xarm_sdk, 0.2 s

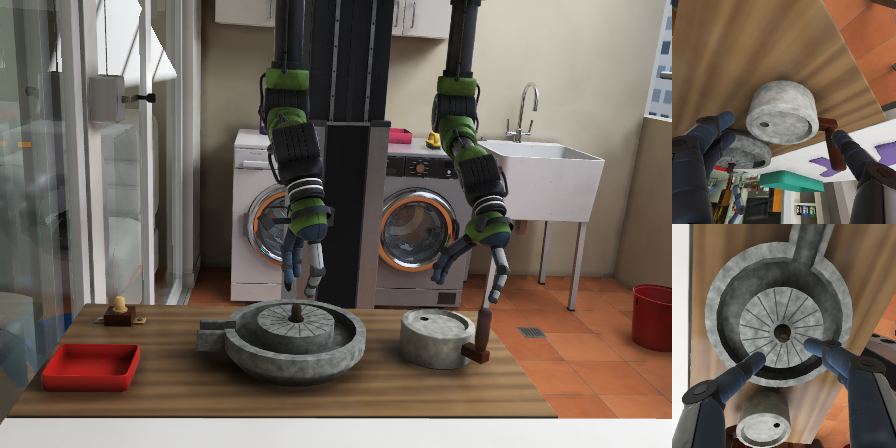R 462 -311 148, -7 0 -100, -100 -6 7, 51, tips 0 -29 145, 12 29 146, -12 50 147. L 485 16 118, 19 -47 -86, 93 37 0, 106, tips 0 63 146, 12 -61 147, -12 -61 146. Base. Camera 1428 -695 545, -88 40 -27, 40 92 6
right.set_servo_cartesian([461.8, -311.3, 147.5, 175.9, 0.3, -86.7])
right.set_gripper_position(346)
right.move_thumb(0.0, -28.8, 144.9)
right.move_index(11.5, 29.4, 146.4)
right.move_middle(-11.5, 50.1, 146.8)
left.set_servo_cartesian([485.4, 15.8, 118.4, -179.9, 30.3, 111.9])
left.set_gripper_position(718)
left.move_thumb(0.0, 62.5, 145.6)
left.move_index(11.5, -61.0, 146.5)
left.move_middle(-11.5, -61.0, 146.4)
base.move(0.0, 0.0, 0.0)

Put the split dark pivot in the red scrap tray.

right.set_servo_cartesian([460.2, -315.1, 147.8, 175.9, -0.4, -86.8])
right.set_gripper_position(335)
right.move_thumb(0.0, -31.9, 145.6)
right.move_index(11.5, 30.6, 146.8)
right.move_middle(-11.5, 38.1, 146.8)
left.set_servo_cartesian([485.5, 15.9, 118.3, -179.9, 30.3, 112.0])
left.set_gripper_position(720)
left.move_thumb(0.0, 61.8, 145.7)
left.move_index(11.5, -61.4, 146.4)
left.move_middle(-11.5, -61.1, 146.9)
base.move(0.1, 0.0, 0.0)
